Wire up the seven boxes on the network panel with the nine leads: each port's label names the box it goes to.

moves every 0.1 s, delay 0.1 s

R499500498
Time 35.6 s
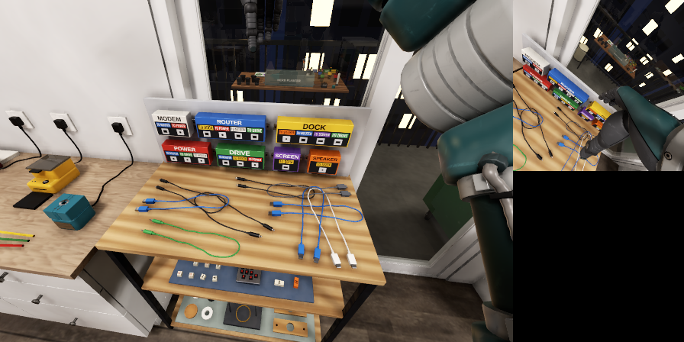C538 R501514373500600500506500600096t515488623i521606624m504606625r487607622l472604602e549509299 E502538

B501502500
B503509499
B507518497
R495500500 B510528496
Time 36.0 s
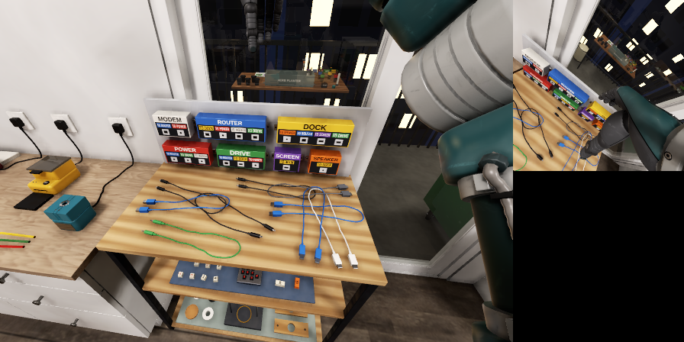C538 R500514373500600500506500600096t515488623i521606624m504606625r487607622l472604602e547510299 E502538

B514536495
B516543495
B519549493
B521555492
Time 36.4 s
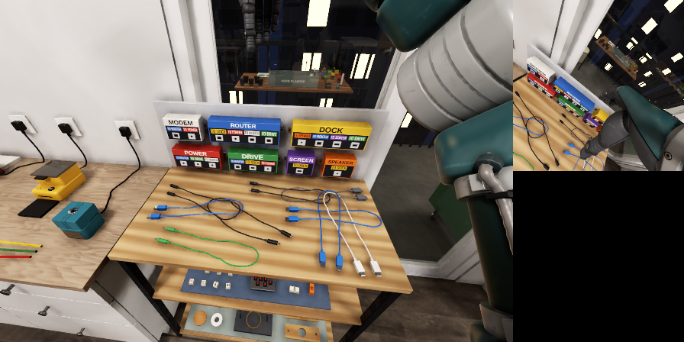C538 R500514374500600500506500600096t515488623i521606624m504606625r487607622l472604602e547510299 E502538

B522559492
B523562492
B524563492
B524564491
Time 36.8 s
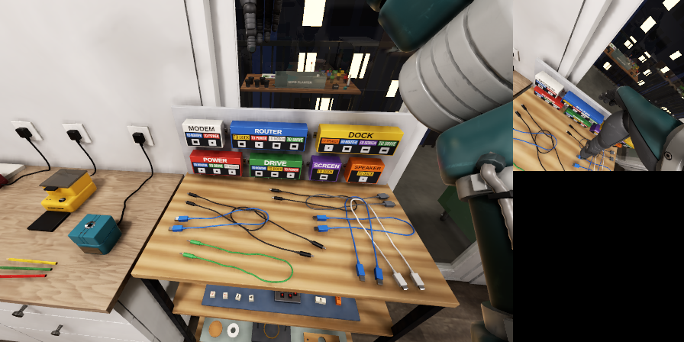C538 R500514374500600500506500600096t515488623i521606624m504606625r487607622l472604602e548509299 E502538

B524563491
B523561491
B522558492
B520553493
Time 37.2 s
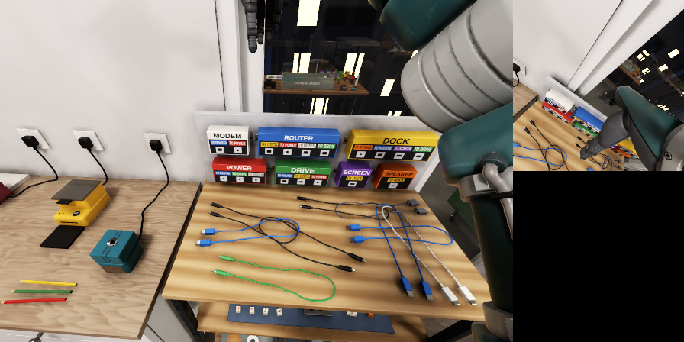C538 R501514373500600500506500600096t515488623i521606624m504606625r487607622l472604602e549509299 E502538

B518548493
B516541494
B513534495
B509525497
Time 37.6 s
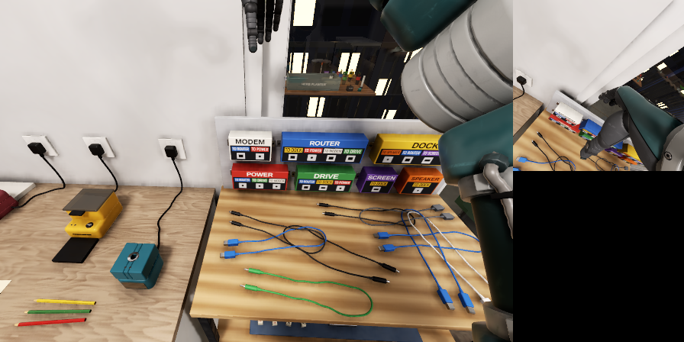C538 R501514373501600500506500600096t515488623i521606624m504606625r487607622l472604602e549509298 E502538

B506517498
B503508499
hold
hold
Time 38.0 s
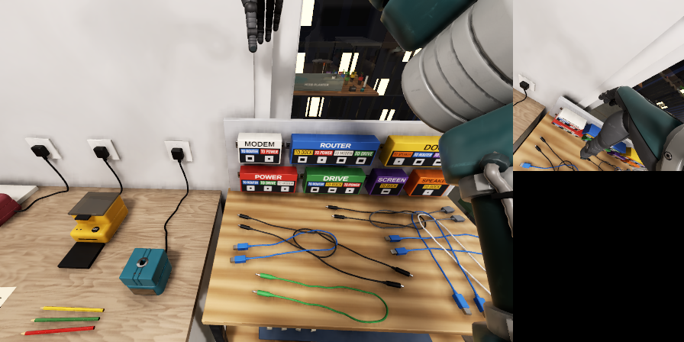C538 R501514373501600500506500600096t515488623i521606624m504606625r487607622l472604602e549509298 E502538

R501499499 B500500500
R498495499e498496501
R496489499e499489501
R497482498e499482501
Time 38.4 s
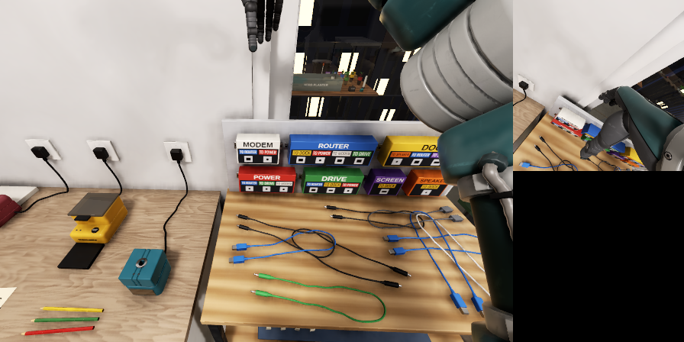C538 R501514373500600500506500600096t515488623i521606624m504606625r487607622l472604602e548510299 E502538

R499476498e498479500
R500471498e494476499
R499475499e495478499
R499479499e498481500
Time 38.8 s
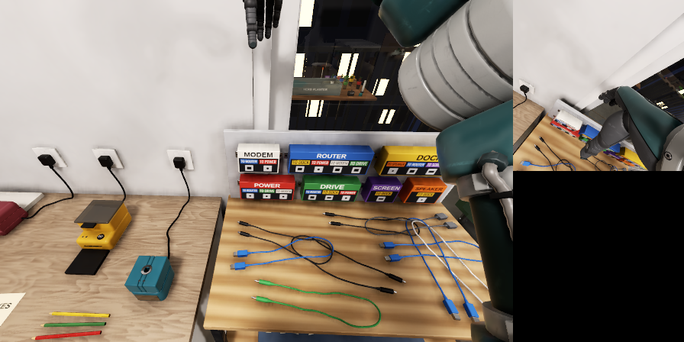C538 R501512373500600500506500600096t515488623i521606624m504606625r487607622l472604602e547510298 E502538

R499482499e500482501
R499481498e500482501
R499481498e499482501
R498481498e499482501
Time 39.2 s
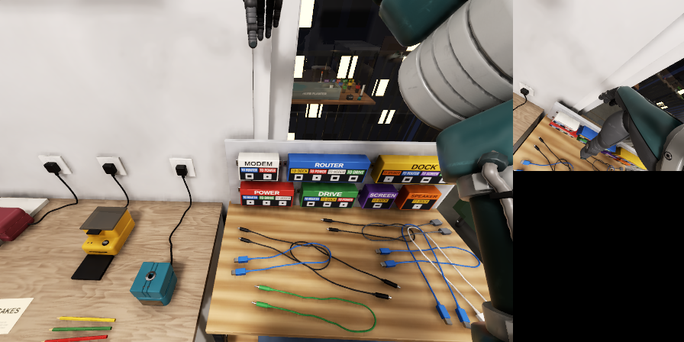C538 R501512373500600500506500600096t515488623i521606624m504606625r487607622l472604602e547508298 E502538

R498480499e499481501
R498479499e498480501
R499480498e499481501
R499483498e501483501
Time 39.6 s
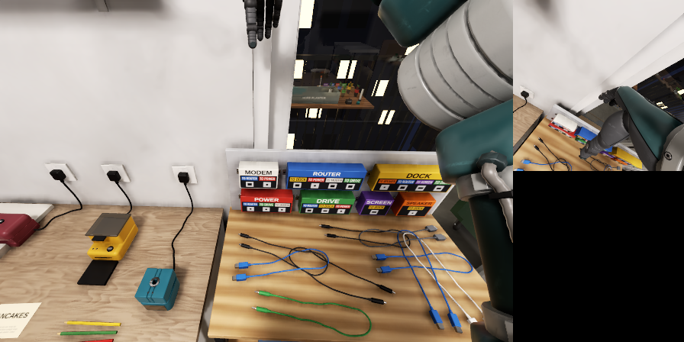C538 R501512373500600500506500600096t515488623i521606624m504606625r487607622l472604602e547509298 E502538

R499488498e504486503
hold
hold
hold
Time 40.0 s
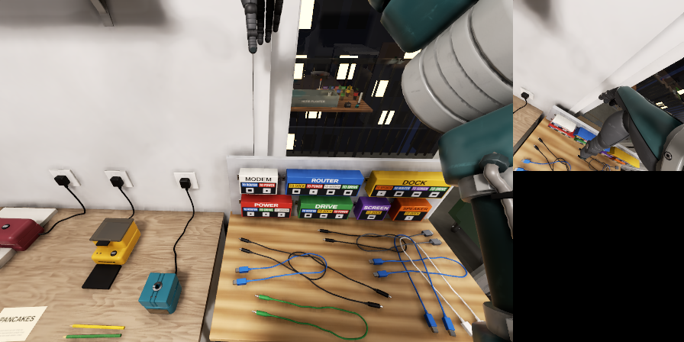C538 R501514373500600500506500600096t515488623i521606624m504606625r487607622l472604602e549510299 E502538

hold
hold
E497502
E479511
E448527
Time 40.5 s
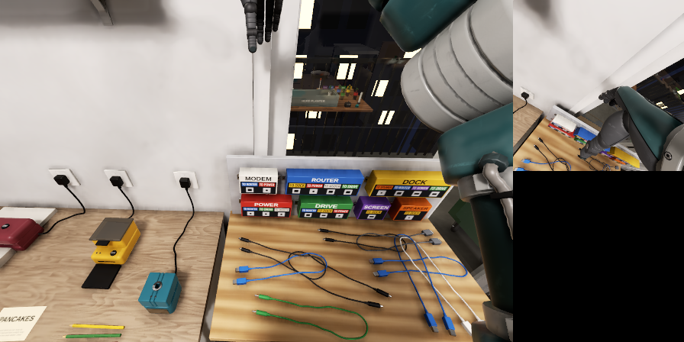C538 R499514373500600500505500600096t515488623i521606624m504606625r487607622l472604602e548509299 E502538

E415544
E393556
E390558
E406549
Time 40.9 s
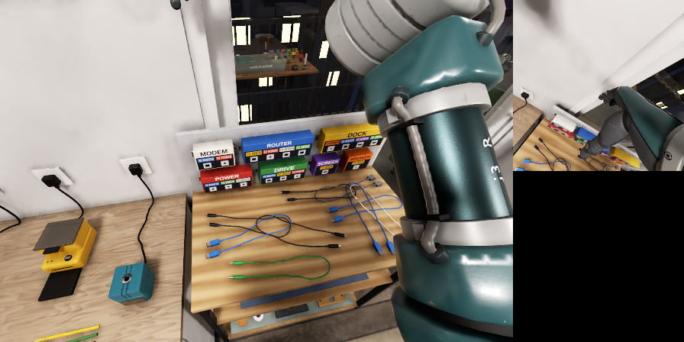C547 R459511369500600500476500597096t515488623i521606624m504606625r487607622l472604602e526507312 E485547

E439532
hold
hold
hold
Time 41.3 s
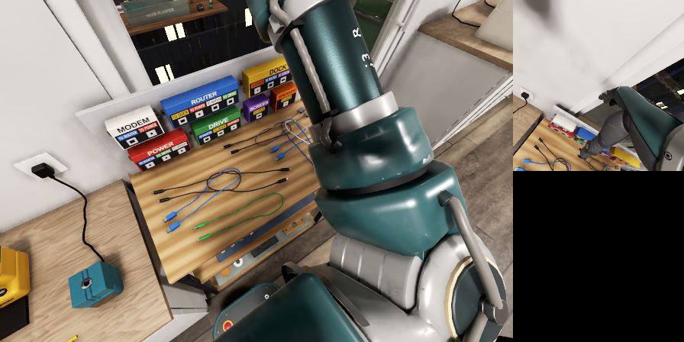C557 R416508351500600500446500584096t515488623i521606624m504606625r487607622l472604602e499504319 E466557

hold
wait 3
Ri499500500m500495500r500499500
Ri497500500m500471496r500482501l500495503
Ri495500500m501447477r501452490l503467506
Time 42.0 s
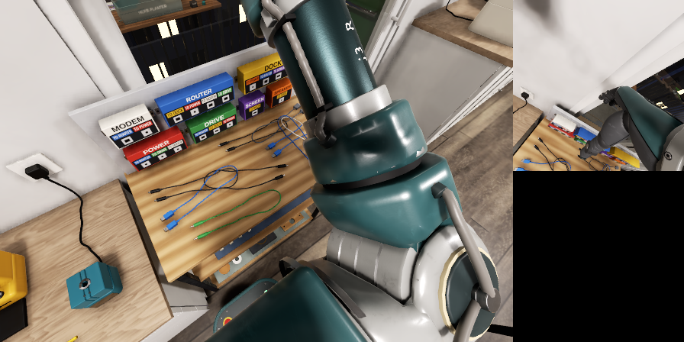C557 R416508351500600500446500584096t515488623i520606624m504595625r487601622l472603603e498504319 E466557

Rm502449460r502439461l507440489
Ri497500500m502471456r502458450l507444459
Rl502473455
Rm500499490r501498482l501496474
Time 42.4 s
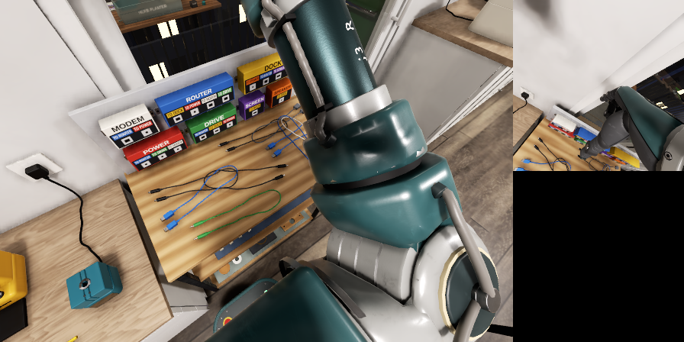C557 R416508351500600500446500584072t515488623i516605624m506545580r489541578l479538578e498504319 E466557

Rm500499497
Rr500500498l501500498
R498501498r500500498
R496503497498500502500l500500498
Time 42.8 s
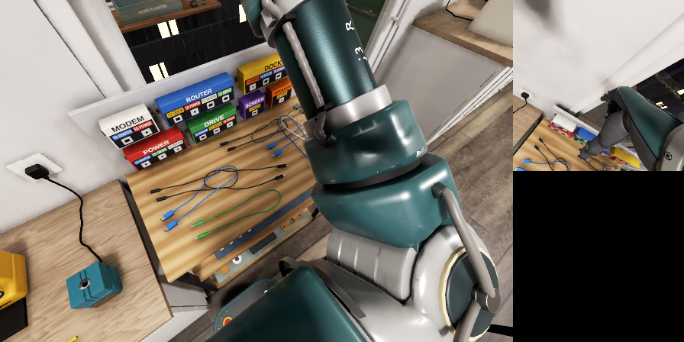C557 R415508351500600500446500584072t515488623i515605624m506543574r490540568l479539563e498504319 E466557

R491506495496500504500r500500498l500500498
R487509493494500507500l500500498
R482512490492500509500
R479515488489501511500e499512508
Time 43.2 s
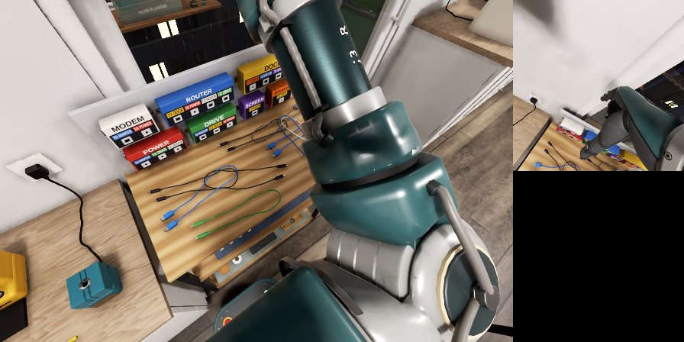C557 R411511349493599493445502584072t515488623i515605624m506543574r490540566l479539560e498506321 E466557

R476517485485501513500e499513509
R474518482481502514500e499517510
R472518479478503516500e498522512
R471517476474504517500e499524513
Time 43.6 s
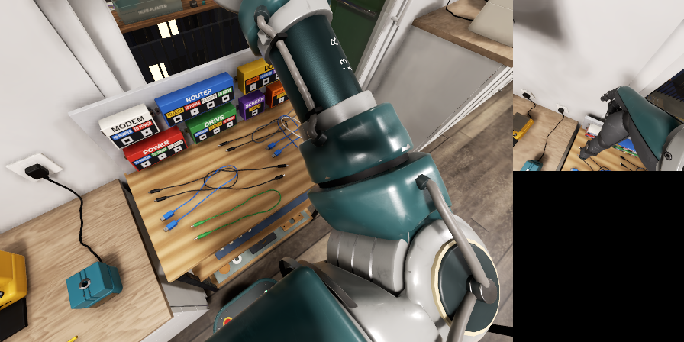C557 R397519341469589467446513584072t515488623i515605624m506543574r490540566l479539560e498514326 E466557

R472515473470505517500e500527514
R474511471465506517500e500530514
R477507472461507516500e501535514
R480503473456508515500e502536513
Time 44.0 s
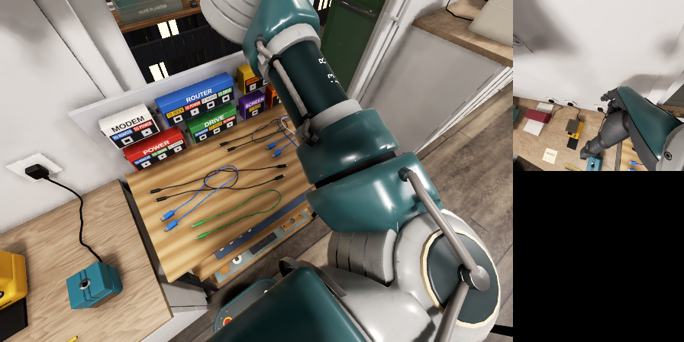C557 R384523328446552434447540575072t515488623i515605624m506543574r490540566l479539560e498527332 E466557

R484500476451509513500e504537512
R487498481447509511500e505540511
R490497486444509510500e503545509
R494499492440508508500e505549507
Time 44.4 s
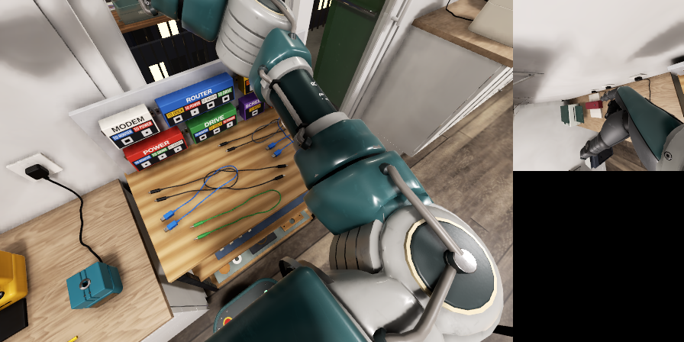C557 R378521321432492427445571543072t515488623i515605624m506543574r490540566l479539560e500539335 E466557

R498501498437506506500e505550504
R502504506434505504500
R507511513432504503500
R511519519431503502500
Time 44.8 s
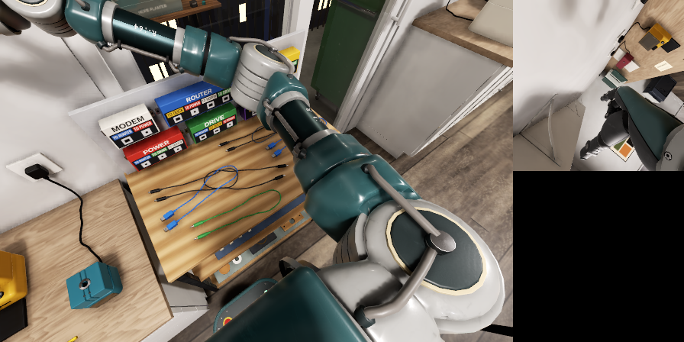C557 R378520325431429483437570465072t515488623i515605624m506543574r490540566l479539560e504564337 E466557

R514528524430502501500
R517537527429501502500
R519545527429501503500e515553485
R522554524430501503500e517548484
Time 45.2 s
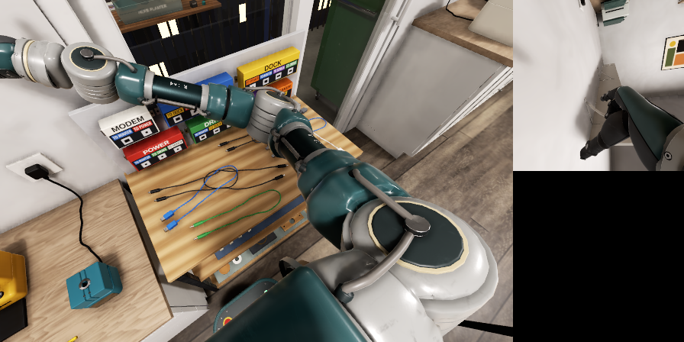C557 R386536340434450556434501425072t515488623i515605624m506543574r490540566l479539560e511585334 E466557

R525559518431502504500e519544482
R527565512433504504500e520542480
R529568506436506505500e520538479
R530569499439507505500e521534478
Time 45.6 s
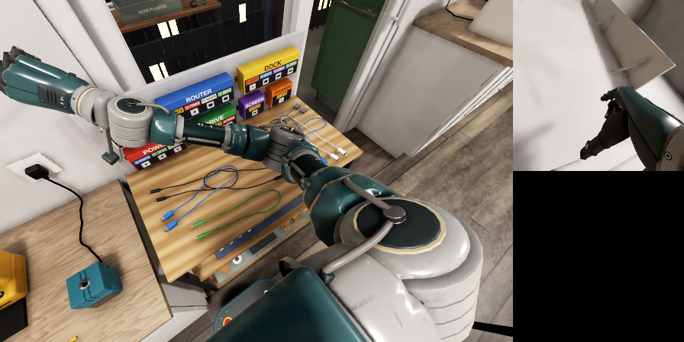C557 R398567347439518577435433465072t515488623i515605624m506543574r490540566l479539560e520603326 E466557

R532567493442509505500e522530478
R534564487446511504500e521527478
R534561482450513503500e521524479
R534555478454514502500e520520479
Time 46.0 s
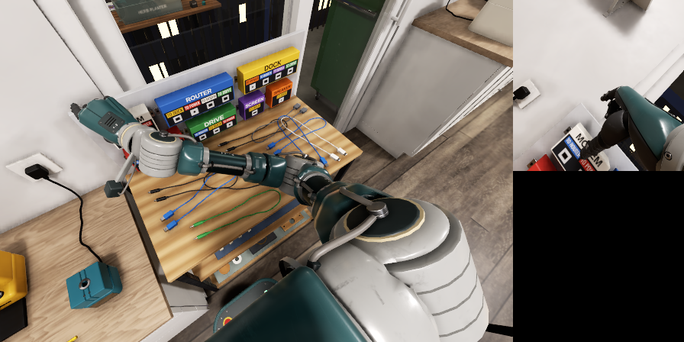C557 R411594342445564553440425528072t515488623i515605624m506543574r490540566l479539560e527612318 E466557

R534549475458514501500e519517480
R533544474463514500500e518514482
R531538475468514499500e516512483
R529532476472514498500e514509485
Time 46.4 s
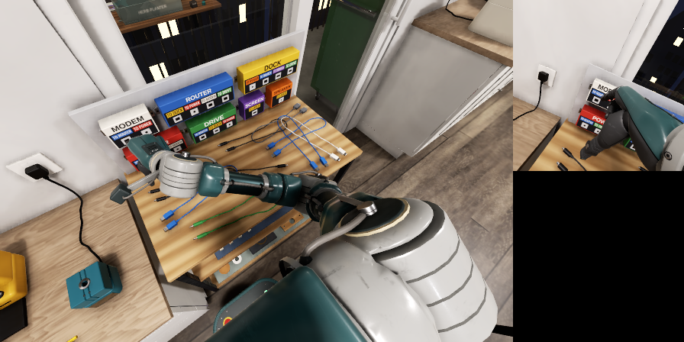C557 R427617329450585515456460581072t515488623i515605624m506543574r490540566l479539560e538622307 E466557

R527527477476513497500e512507487
R524522479480511497500e511506489
R520517481484509497500e509505490
R516513485487507497500e507503492
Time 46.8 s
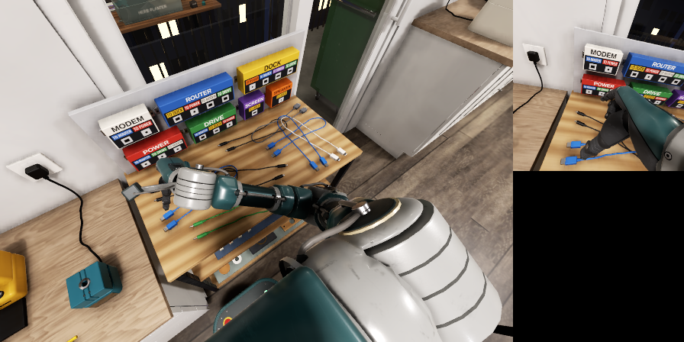C557 R438628319453588495471490595072t515488623i515605624m506543574r490540566l479539560e543625301 E466557

R511509489491505498500e505502495
R507505492494504499500e503501497
R503502495
hold
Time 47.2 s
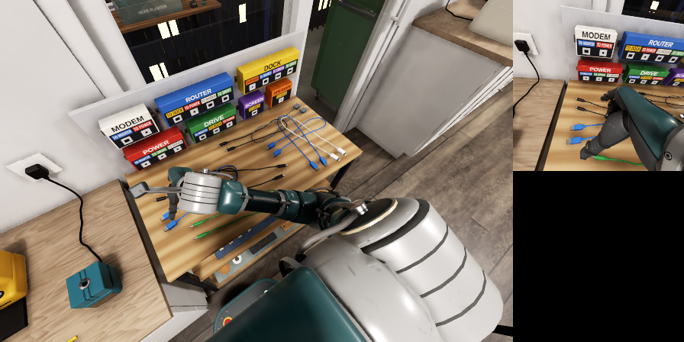C557 R442631316454588489477500597072t515488623i515605624m506543574r490540566l479539560e545626300 E466557

R500500499
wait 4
R499499498
hold
hold
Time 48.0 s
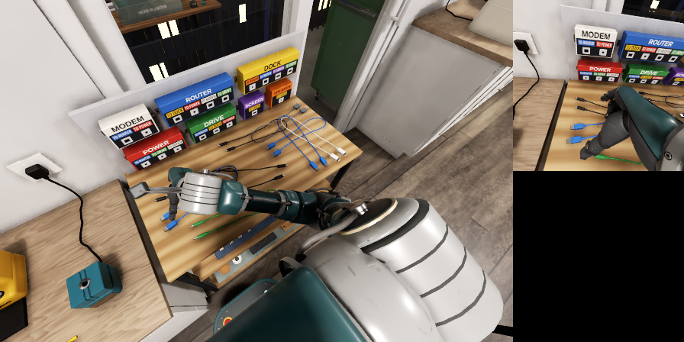C557 R442631316454588489477500597072t515488623i515605624m506543574r490540566l479539560e545626300 E466557

hold
R497503501t500505501i500490501
R495506504t500511501i500485501
R494507506t500512501i500485496
R494507507t500511499i500487488
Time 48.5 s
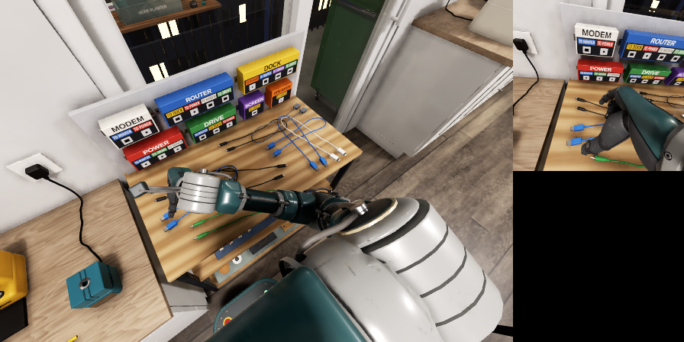C557 R440633318454588489477500597054t515498624i515590624m506543574r490540566l479539560e544626300 E466557

R493510509t500510493i501488483
R492514511t500512486i501490488
R490515512t500511484i501490494
R490515512t501510489i501490499
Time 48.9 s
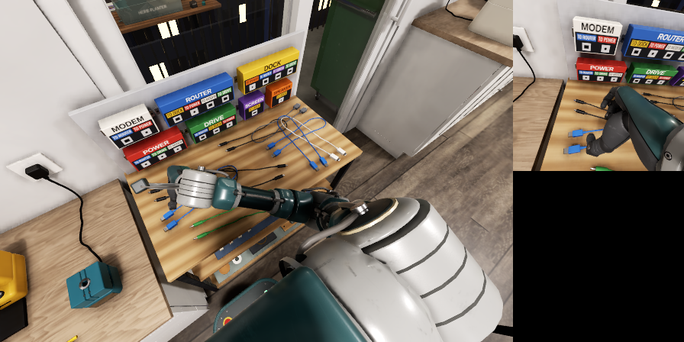C557 R437638323454588489476500597031t516513611i516574608m506543574r490540566l479539560e543626300 E466557

R491516512t501511495i501488500
R491518512t501510498i500495500
R491519512t501510499i501495500
R491519511t501507500e496499503
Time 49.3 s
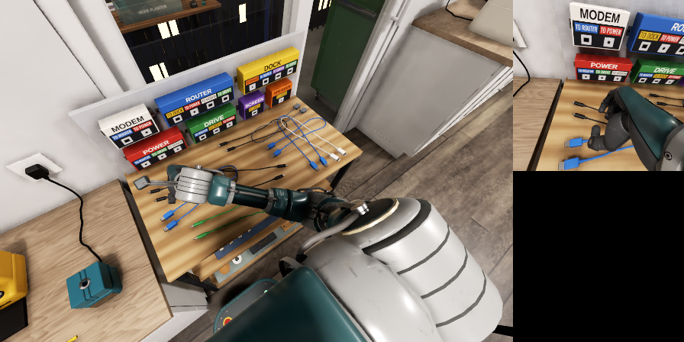C557 R433646329454588489476500597013t517526606i518565608m506543574r490540566l479539560e541626300 E466557

R493517508t500506500
R496515505t500501498i501493497m500500499r500500499l500500499
R496514503t500497500i500499500m500501500r500501500
R496513503t500501500
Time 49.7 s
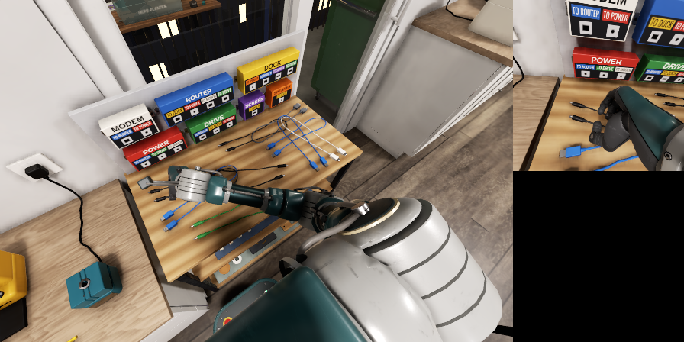C557 R431653332454588489476500597007t517530605i519559606m506543574r490540566l479539559e540626300 E466557

R497511502t501508498i501495498m500500499r500500499l500501499
R499509501t500501500i499501500m500500501r500499500l501500500
R500508500t500500501m500500501
R499507500i499504502m500500501r500500501l500500501
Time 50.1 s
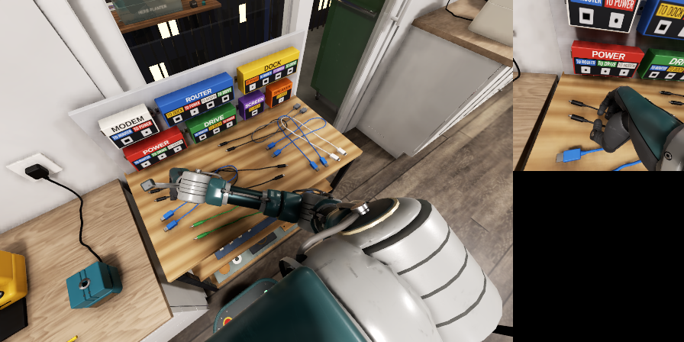C557 R430657333454588489476500597004t517533605i518559607m506544574r490540566l479539559e539627299 E466557

R499506500
R500504499
R500502499
R500502499
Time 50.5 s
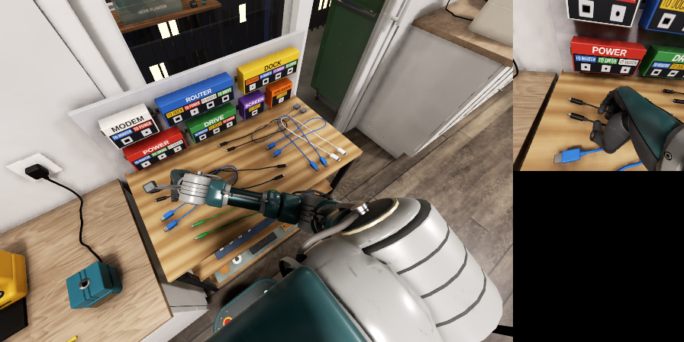C557 R430660333454588489476500597005t517533607i518562608m506544574r490540566l478539560e539627298 E466557

R500501499500500499500
R500501498
hold
hold
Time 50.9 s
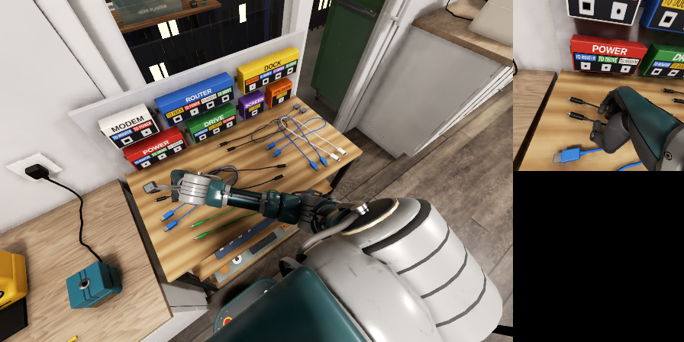C557 R430661333455589489476500597005t517533607i518562608m506544574r490540566l478539560e539627298 E466557

hold
R498500499
R496501498
R495501498500499500500
R494501497
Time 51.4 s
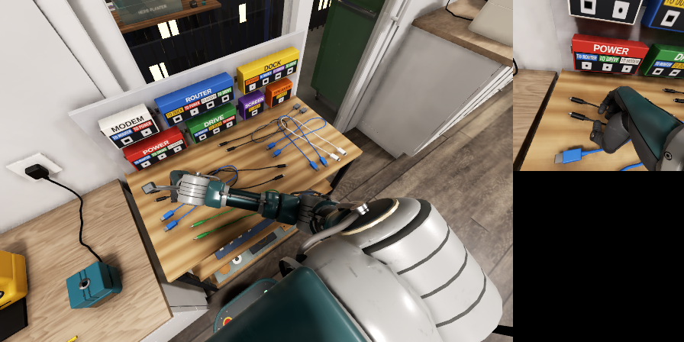C557 R429661333455589488476500597005t517533607i518562608m506544574r490540566l478539560e538627298 E466557

R494501497500499501500
R495501497
R496502498501499500500
R495502498
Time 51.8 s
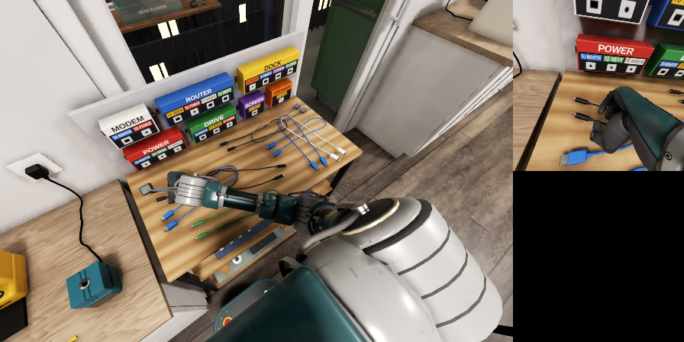C557 R426662332455588488475500597005t517533607i518562608m506544574r490540566l478539560e536628298 E466557

R495502498500499500500
R495503497500498500500
R496503497
R496504498
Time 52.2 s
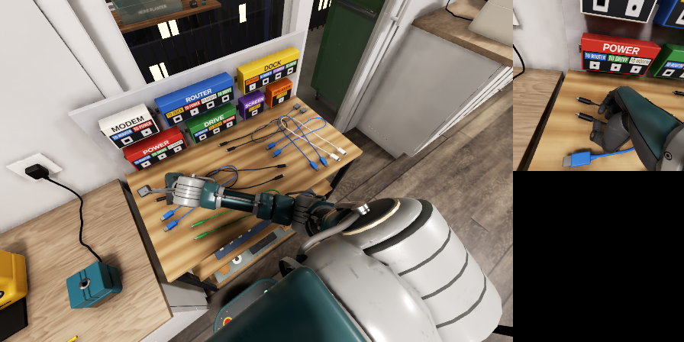C557 R425663332455588487473500596005t517533607i518562608m506544574r490540566l478539560e535628298 E466557

R496504498500499500500
R497504498
R498504498500499500500e500498503
R499505498
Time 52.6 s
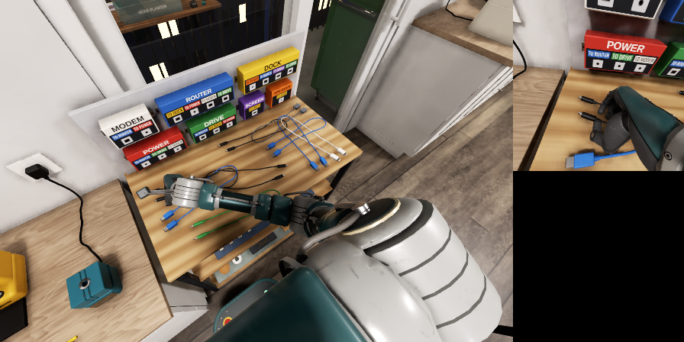C557 R423665331455588486471500596005t517533607i518562608m506544574r490540566l478539560e534628298 E466557

R499505499
R499504499
R499503499
R500503499
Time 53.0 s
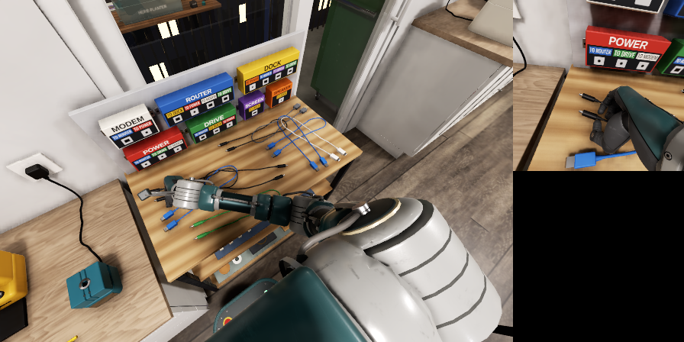C557 R423667332455588486471500596005t517533606i518561608m506544574r490540566l478539560e534628298 E466557

R500500499
Rt500499500
Ri500501500
hold
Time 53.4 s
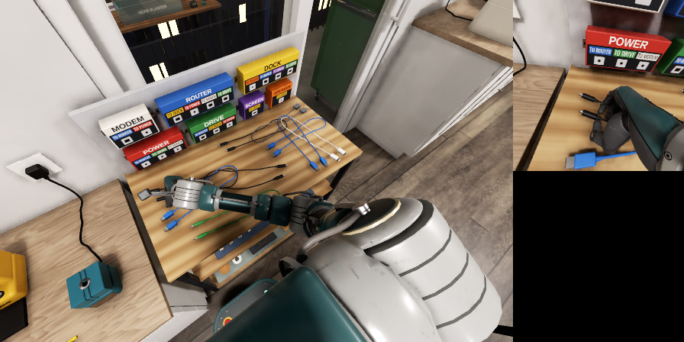C557 R423667332455588486471500596006t517532606i518561608m506544574r490540566l478539560e534628298 E466557

hold
hold
hold
hold
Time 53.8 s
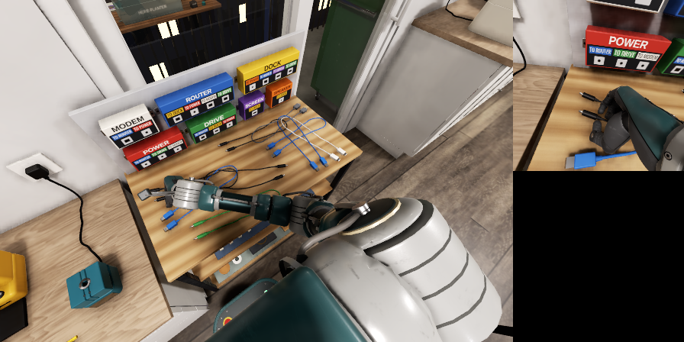C557 R423667332455588486471500596006t517532606i518562608m506544574r490540566l478539560e534628298 E466557

Rt500505500i500495500
hold
R500501498i500495500
Ri501495500
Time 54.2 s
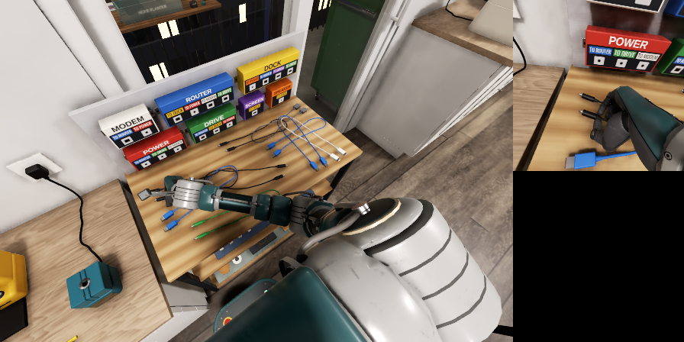C557 R423667332455588486471500596000t518536606i518558608m506544574r490540566l478539560e534628298 E466557

Ri501495500
R499502499t500500498i500497498r500500499
Rt501508495i502491494m500500497r500500497l501500498
Rt502515492i503486491
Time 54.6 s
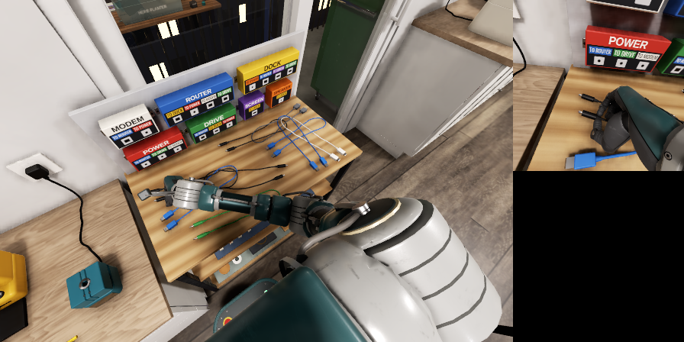C557 R423667332455588486471500596000t518535606i519556607m506544574r490540566l478539560e533628298 E466557

R500501498t502516491i503485491m500500497r500500497l501500497
Rm500500497r500500497
Rt502514492i503487492m500500497r500500497l501500497
Rt501512494i502489494m500500497r500500497
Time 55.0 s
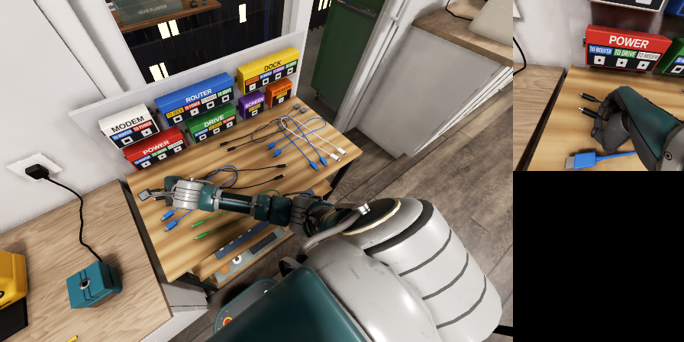C557 R423668332455588486471500596000t518537605i519553606m506544569r490540561l479539556e533628298 E466557

Rt502514493i503487493m500500497r500500497l500500498
Rm500500497r500501497l500500498
Rt502514492i503487492m500500497l500500498
Rt502515492m500500497l500501498
